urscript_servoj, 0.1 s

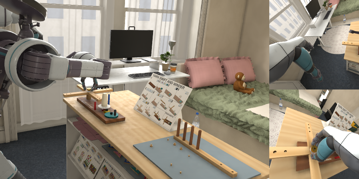R joints 101 -10 -91 73 48 -107 120, 705 282 112, 0 1 -100, 75 -66 -1, 32, tips 16 31 153, 34 83 154, 9 83 154. L joints 71 119 -40 130 80 -67 61, 453 577 381, 0 0 -100, -82 -57 0, 119, tips 21 14 152, 30 -130 154, 6 -130 154. Torso joints 486. Base. Camera -526 -1398 755, 68 67 -29, 71 -70 7
servoj([1.7630, -0.1719, -1.5903, 1.2663, 0.8413, -1.8655, 2.0986]) # right
rq_move(187) # right
set_thumb([0.016, 0.031, 0.153]) # right
set_index([0.034, 0.083, 0.154]) # right
set_middle([0.009, 0.083, 0.154]) # right
servoj([1.2328, 2.0743, -0.6942, 2.2705, 1.4019, -1.1644, 1.0707]) # left
rq_move(0) # left
set_thumb([0.021, 0.014, 0.152]) # left
set_index([0.030, -0.130, 0.154]) # left
set_middle([0.006, -0.130, 0.154]) # left
set_torso([0.486])
set_base([0.000, 0.000, 0.0000])

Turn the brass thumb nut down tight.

servoj([1.7665, -0.1601, -1.5955, 1.2861, 0.8365, -1.8457, 2.0695]) # right
rq_move(188) # right
set_middle([0.009, 0.082, 0.154]) # right
